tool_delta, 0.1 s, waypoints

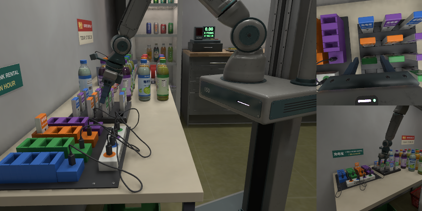R -220 260 932, -35 94 -1, -3 0 100, 64. Base. Camera 357, 0 30 95, 100 0 0

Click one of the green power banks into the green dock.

R493500518500500500500 B500500499
